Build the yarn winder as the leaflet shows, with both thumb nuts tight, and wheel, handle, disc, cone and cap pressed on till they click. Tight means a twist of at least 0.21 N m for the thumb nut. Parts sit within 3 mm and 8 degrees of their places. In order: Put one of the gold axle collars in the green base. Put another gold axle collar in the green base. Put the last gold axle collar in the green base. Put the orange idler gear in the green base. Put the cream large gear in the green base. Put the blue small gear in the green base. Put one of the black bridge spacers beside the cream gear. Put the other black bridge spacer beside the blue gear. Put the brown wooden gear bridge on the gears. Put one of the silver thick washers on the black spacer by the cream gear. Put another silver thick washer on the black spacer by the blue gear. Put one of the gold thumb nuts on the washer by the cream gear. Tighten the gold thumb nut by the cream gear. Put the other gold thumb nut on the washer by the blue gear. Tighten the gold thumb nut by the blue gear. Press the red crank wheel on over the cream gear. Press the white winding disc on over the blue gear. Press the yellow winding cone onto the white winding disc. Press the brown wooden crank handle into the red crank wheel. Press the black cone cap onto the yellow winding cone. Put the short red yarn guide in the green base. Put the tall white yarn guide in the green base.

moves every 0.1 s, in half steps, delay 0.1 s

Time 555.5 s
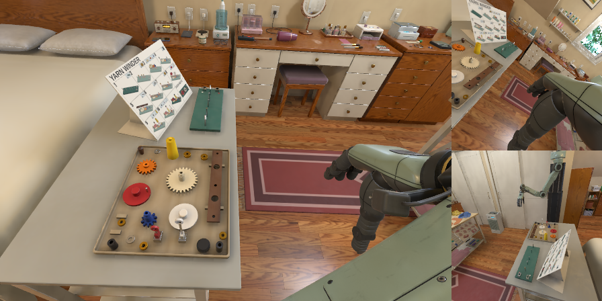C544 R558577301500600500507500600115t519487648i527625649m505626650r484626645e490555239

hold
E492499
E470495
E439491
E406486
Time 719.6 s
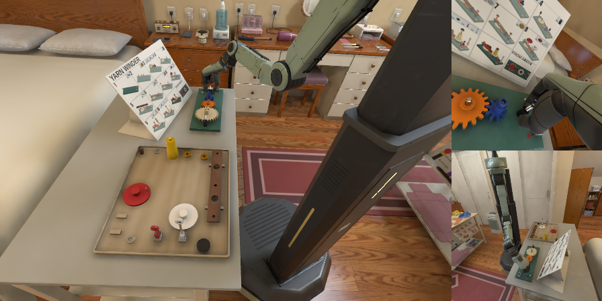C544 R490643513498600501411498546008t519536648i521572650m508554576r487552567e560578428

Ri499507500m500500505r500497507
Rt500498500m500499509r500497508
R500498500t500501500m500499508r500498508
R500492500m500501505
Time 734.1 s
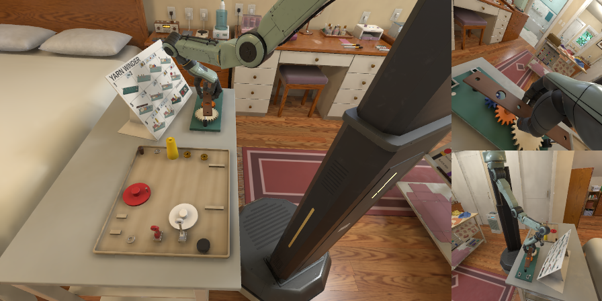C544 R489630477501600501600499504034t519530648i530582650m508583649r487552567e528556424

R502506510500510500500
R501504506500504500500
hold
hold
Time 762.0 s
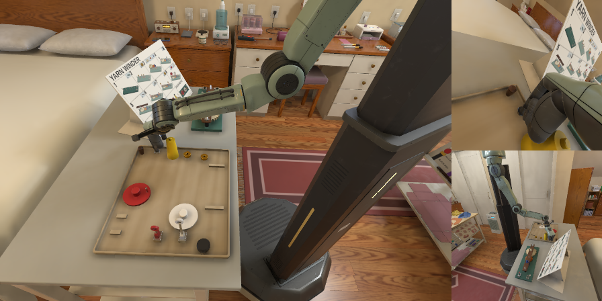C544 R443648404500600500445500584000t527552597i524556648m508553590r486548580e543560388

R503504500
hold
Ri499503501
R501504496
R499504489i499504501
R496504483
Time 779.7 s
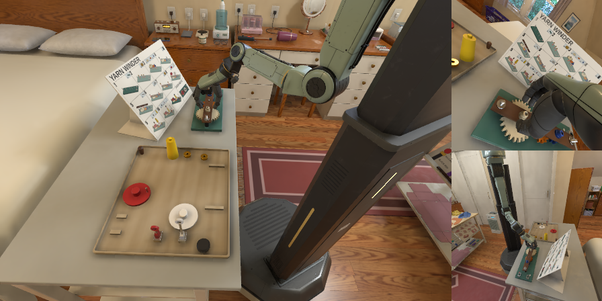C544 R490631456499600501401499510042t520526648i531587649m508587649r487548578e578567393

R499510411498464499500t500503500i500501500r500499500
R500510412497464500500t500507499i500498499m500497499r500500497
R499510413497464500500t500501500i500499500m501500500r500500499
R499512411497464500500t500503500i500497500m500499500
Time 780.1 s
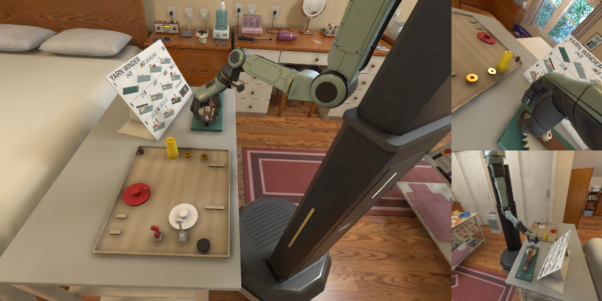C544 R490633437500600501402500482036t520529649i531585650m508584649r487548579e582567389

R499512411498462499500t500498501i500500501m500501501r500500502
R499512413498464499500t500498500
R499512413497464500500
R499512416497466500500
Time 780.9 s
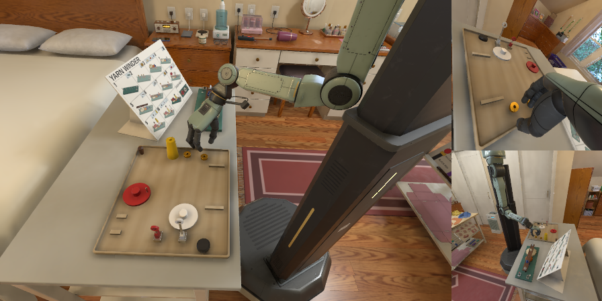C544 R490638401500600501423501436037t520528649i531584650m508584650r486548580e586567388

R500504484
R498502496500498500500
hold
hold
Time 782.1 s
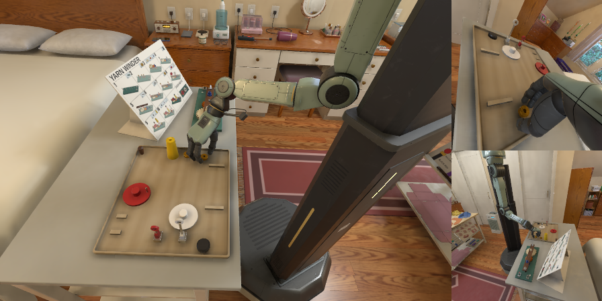C544 R490648397500600500427500432037t520528649i531584650m508584650r486548580e584567389

hold
Rt500502500i500497500m500498500
Rt500505500i500494500m500495500
Ri500494500m500495500
Rt500504500i500493500m500495500
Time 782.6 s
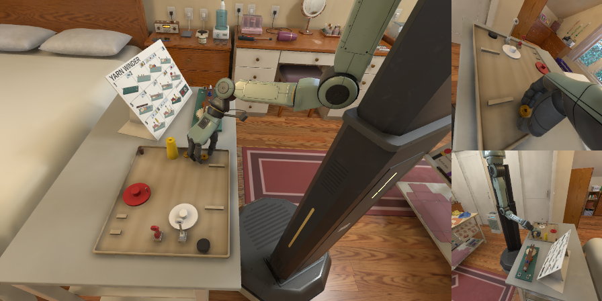C544 R490648397500600500427500432032t520530649i531581650m508582650r486548580e584567389

Rt500504500i500493500m500495500
Rt500504500i500493500m500495500
Rm500494500
Rt500505499i499496499m500497499r500500499
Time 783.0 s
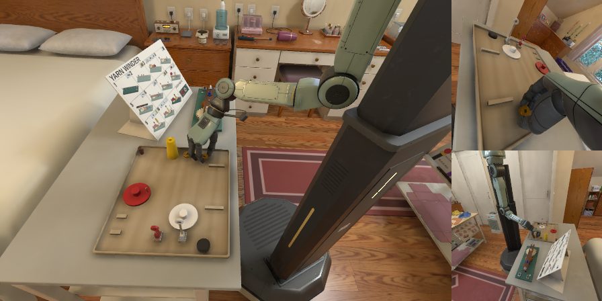C544 R490648397500600500427500432022t520534649i531574651m508576650r486548580e584567389

Rt501518495i498491496m500493496r500500497
Rt503529490i498486495m499488494r500500496
R500498500t503532488i498485494m499486493
R500492500i497484494m499485493r500500496
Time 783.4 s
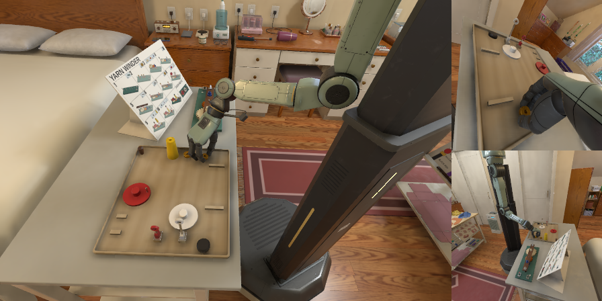C544 R490648397500600500427500432018t519536648i531572650m508575650r487548577e584567389

R500486500
R500478500t504530489r500500497
R500474500t503524492i498487495m500488495r500501497
R500472500t503521493i498488496m500489496r500501497
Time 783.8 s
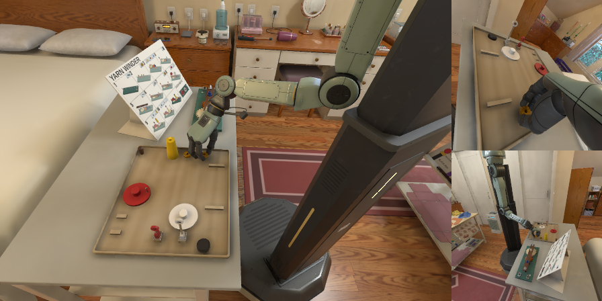C544 R490645397500600500427500432017t519537648i530572650m507575650r487548573e585567388

R500474500r500501497
R500484500r500501497
hold
hold
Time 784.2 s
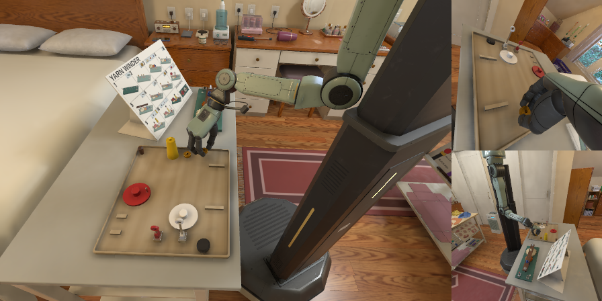C544 R490640397500600500427500432018t519536648i531572650m507575650r486550570e586567388

R500494516500496500500r500502499
R499488533500492500500
R499482548500488500500t503523493i498487496m500488495r500501499
R497478560498484499500
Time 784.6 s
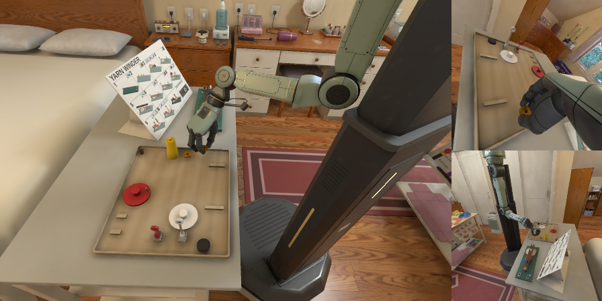C544 R490639400500600500429500430018t519536648i531572650m507575650r486552568e584567389

R497474573498480499500t503524492i498486495m500487495
R498472584501478498500t504528490i497485494m500486494
R497470591501476498500t504531489i497484494m499485493
R497470591501476498500
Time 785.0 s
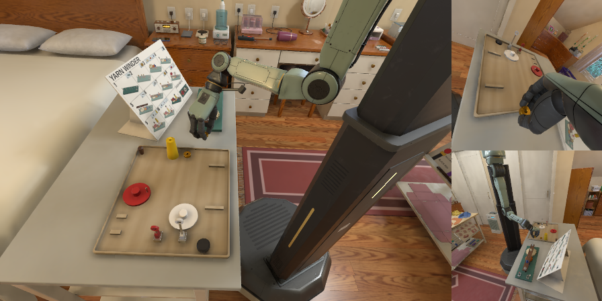C544 R489633416499600500440499420018t519536648i531571650m508575650r486552567e574567395

R497472588501478498500
R498478584501478498500
R497484573501480498500
R498492558501484498500
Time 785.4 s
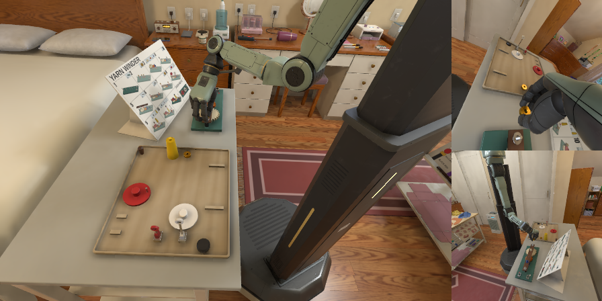C544 R489628435499600499454499411017t519537648i531571650m507574650r486552567e562564407

R499504538501490498500
R501512521501494498500
R501510508
hold
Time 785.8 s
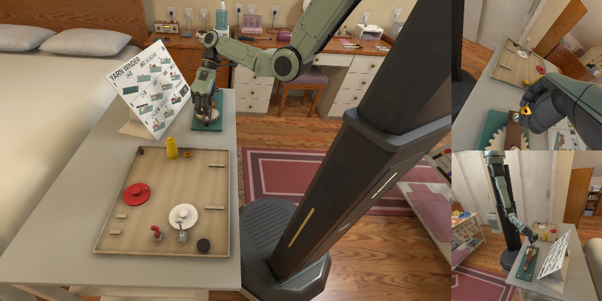C544 R489628444500600499463499407017t519537648i531571650m507574650r486552567e556561415

hold
R500506500
R502510501
R502510501
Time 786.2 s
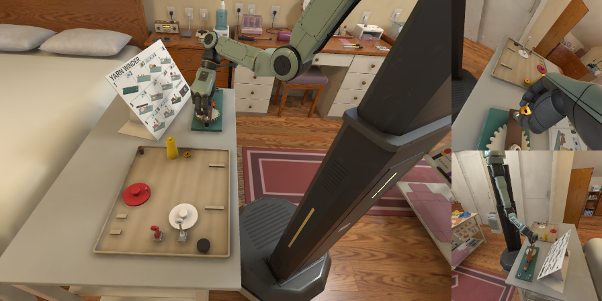C544 R489629445500600500463500407017t519537648i531571650m507574650r486552567e556561415

R500510500
R500508500
R500506500
R500506500
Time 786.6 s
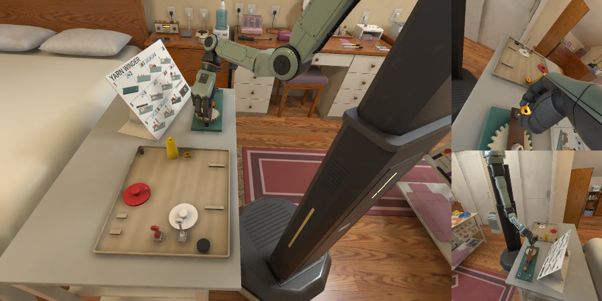C544 R489631445500600500463500407017t519537648i531571650m507574650r486552567e556561415

hold
hold
R500498500
R500492500
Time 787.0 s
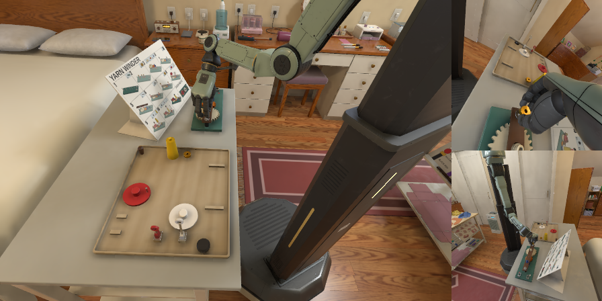C544 R489631445500600500463500407017t519537648i531571650m507574650r486552567e555561415

R498488499
R500486500
R500490500
R500496500
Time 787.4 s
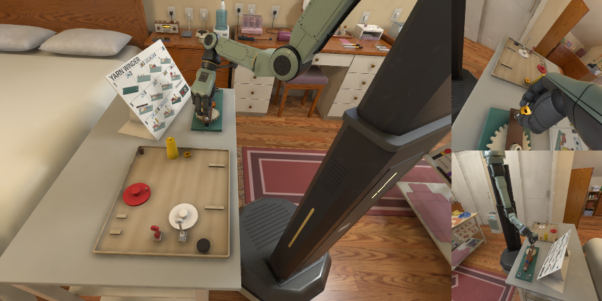C544 R489629445500600500463500407017t519537648i531571650m507574650r486552567e556561415

Rt504524492i497487495m501489495
Rt504522493i497488496m501490496
hold
R500504500
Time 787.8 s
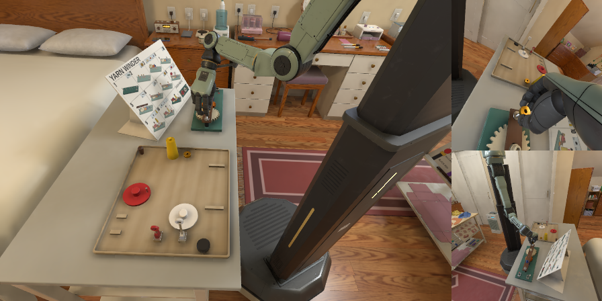C544 R489629445500600500463500407018t520536648i531572650m508574650r486552567e556561415

R501510498
R501510498
R500510500t502524492i498486495m499489496
R500508500
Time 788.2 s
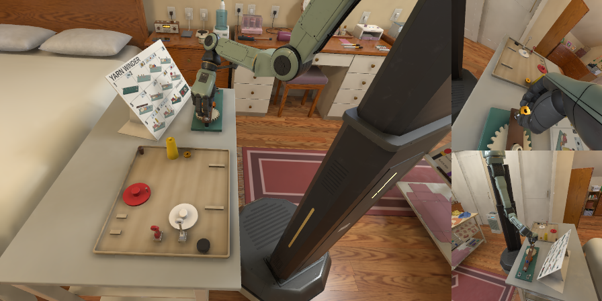C544 R489630445500600500463500407018t521536649i531572650m508575650r486552567e556561415

R500508500t502525492m499488495
Rt503526491i497485495
Rt504529489i496484494m499486494
R500500500
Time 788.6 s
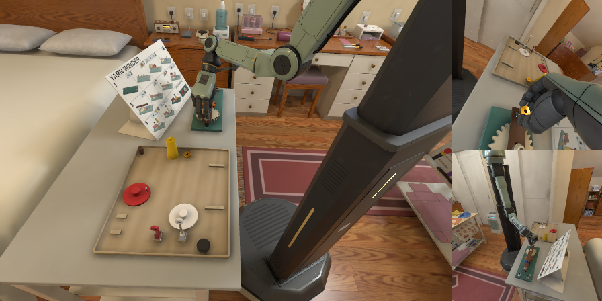C544 R489632445500600500463500407018t520536648i532572650m508575650r486552567e556561415

Rt504531488i496483493m499485493
hold
R498508499
R498516499
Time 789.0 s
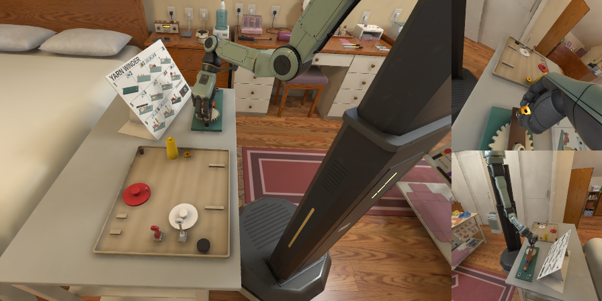C544 R489632445500600500463500407017t520537648i530572650m507574650r486552567e556561415

R500514500
hold
hold
R497502500500542500500t502527491i498485495m501489496
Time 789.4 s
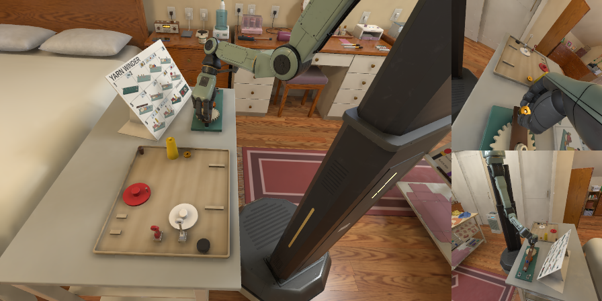C544 R489634445500600500463500407017t521536648i530572650m507573649r486552567e555561415

R496502499500582500500t501523493i499487496m501491497
R497502497500592500500t500521493i498488496m501492497
R498504499502592501500t500519494i498490496m500493497
R498504499502586501500t502517495i498492497
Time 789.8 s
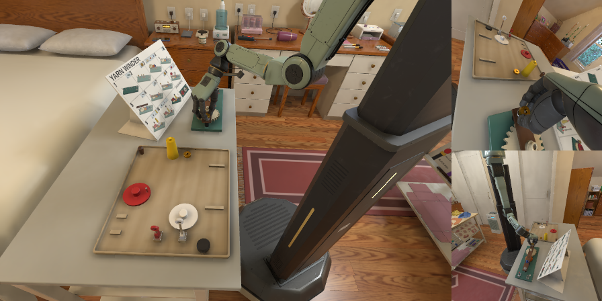C544 R489634445501600500424500435018t519535649i531571650m508574650r486552567e566565406

R496502499502576501500t502516496m499494498
R497502500502570501500t503519495m499492497
R497502500502562501500t504522493i498491497
R497502500502554501500m500492497
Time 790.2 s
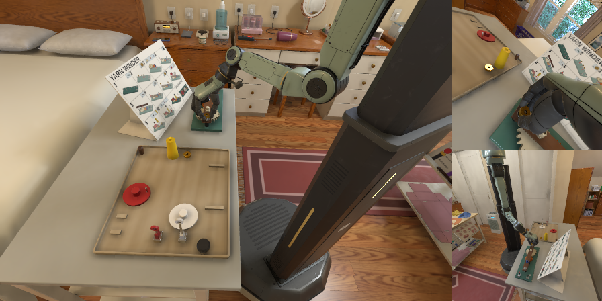C544 R489634444501600500401501489018t519535649i531571650m508574650r486552567e578567393

R497502500502550501500t504522493
R497502500502550501500t504523493i498490497m500491497
R497502500502548501500t504524493
R498502499500546500500
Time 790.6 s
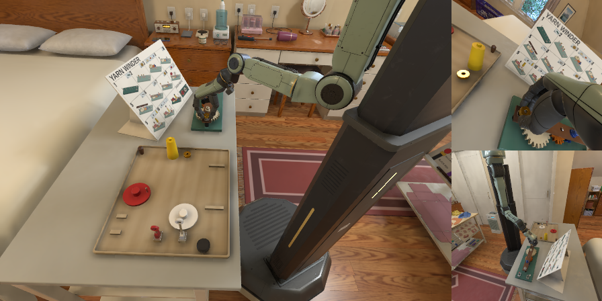C544 R489634445501600500404501528018t519535648i531571650m508574650r486552567e585567387

R497502500500544500500t504523493
R496504499502544501500t504522493
R496502499502544501500t504520494i498491497m500492497
R497502500500546500500
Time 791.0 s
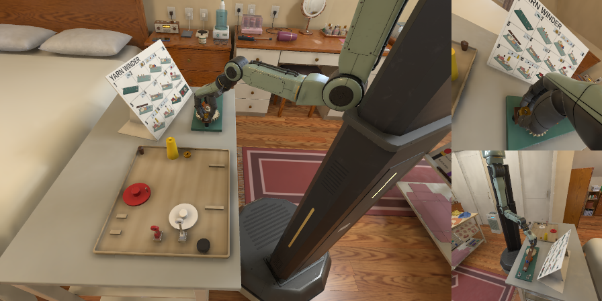C544 R489634445500600500419500559018t518535648i531570650m508574650r486552567e588567386

R497504500500546500500i499492497
R496502499500546500500t505519495
R496502499500546500500
R496502499500550500500
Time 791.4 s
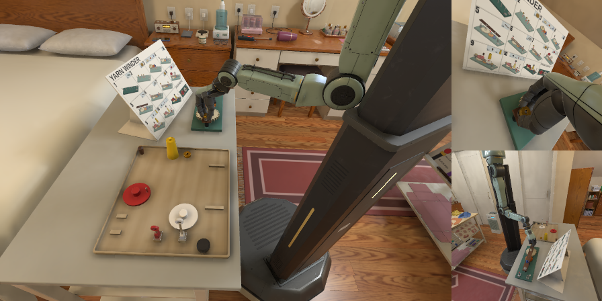C544 R489634445500600500444500583018t518535648i531570650m508574650r486552567e587567387

R496502499500558500500
R496502499500562500500t506520494
R496502499498566499500
R494502501498574499500
